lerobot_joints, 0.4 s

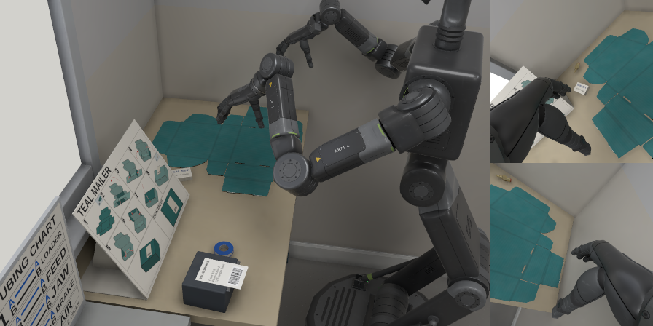R joints 32 45 -7 114 44 -96 22, 471 -340 1071, 0 0 -100, 100 0 0, 96, tips 15 -12 123, 21 106 124, 4 106 125, -13 107 122, -28 104 102. L joints 54 20 -44 107 27 -104 49, 504 91 1066, 0 0 -100, -100 0 0, 96, tips 15 12 123, 21 -106 124, 4 -106 125, -13 -107 122, -28 -104 102. Torso joints 386. Base. Camera 17 1370 1901, 28 -76 -59, -93 -35 1
{"right_j1.pos": 31.5, "right_j2.pos": 45.2, "right_j3.pos": -7.4, "right_j4.pos": 113.6, "right_j5.pos": 43.8, "right_j6.pos": -96.4, "right_j7.pos": 21.7, "right_grip.pos": 100, "right_thumb_x.pos": 14.9, "right_thumb_y.pos": -12.0, "right_thumb_z.pos": 123.1, "right_index_x.pos": 21.1, "right_index_y.pos": 105.6, "right_index_z.pos": 124.2, "right_middle_x.pos": 3.9, "right_middle_y.pos": 106.3, "right_middle_z.pos": 125.3, "right_ring_x.pos": -12.5, "right_ring_y.pos": 106.7, "right_ring_z.pos": 121.6, "right_little_x.pos": -28.2, "right_little_y.pos": 104.4, "right_little_z.pos": 102.2, "left_j1.pos": 53.8, "left_j2.pos": 20.1, "left_j3.pos": -44.3, "left_j4.pos": 107.3, "left_j5.pos": 26.8, "left_j6.pos": -104.3, "left_j7.pos": 48.7, "left_grip.pos": 100, "left_thumb_x.pos": 15.1, "left_thumb_y.pos": 12.0, "left_thumb_z.pos": 123.1, "left_index_x.pos": 21.1, "left_index_y.pos": -105.7, "left_index_z.pos": 124.2, "left_middle_x.pos": 4.0, "left_middle_y.pos": -106.2, "left_middle_z.pos": 125.3, "left_ring_x.pos": -12.5, "left_ring_y.pos": -106.9, "left_ring_z.pos": 121.5, "left_little_x.pos": -28.1, "left_little_y.pos": -104.4, "left_little_z.pos": 102.2, "t1.pos": 386.4, "forward.pos": 0.0, "left.pos": 0.0, "turn_left.pos": 0.0}

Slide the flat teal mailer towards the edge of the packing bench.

{"right_j1.pos": 31.6, "right_j2.pos": 45.1, "right_j3.pos": -7.4, "right_j4.pos": 113.5, "right_j5.pos": 43.8, "right_j6.pos": -96.4, "right_j7.pos": 21.7, "right_grip.pos": 100, "right_thumb_x.pos": 14.9, "right_thumb_y.pos": -12.0, "right_thumb_z.pos": 123.1, "right_index_x.pos": 21.1, "right_index_y.pos": 105.6, "right_index_z.pos": 124.2, "right_middle_x.pos": 3.9, "right_middle_y.pos": 106.3, "right_middle_z.pos": 125.3, "right_ring_x.pos": -12.6, "right_ring_y.pos": 106.7, "right_ring_z.pos": 121.6, "right_little_x.pos": -28.2, "right_little_y.pos": 104.3, "right_little_z.pos": 102.2, "left_j1.pos": 53.9, "left_j2.pos": 20.0, "left_j3.pos": -44.3, "left_j4.pos": 107.1, "left_j5.pos": 26.8, "left_j6.pos": -104.3, "left_j7.pos": 48.7, "left_grip.pos": 67, "left_thumb_x.pos": 75.7, "left_thumb_y.pos": -64.1, "left_thumb_z.pos": 98.9, "left_index_x.pos": 25.7, "left_index_y.pos": -138.6, "left_index_z.pos": 102.2, "left_middle_x.pos": 4.0, "left_middle_y.pos": -138.6, "left_middle_z.pos": 114.7, "left_ring_x.pos": -15.0, "left_ring_y.pos": -126.4, "left_ring_z.pos": 112.9, "left_little_x.pos": -33.1, "left_little_y.pos": -112.4, "left_little_z.pos": 96.2, "t1.pos": 386.3, "forward.pos": 0.0, "left.pos": -0.1, "turn_left.pos": 0.0}
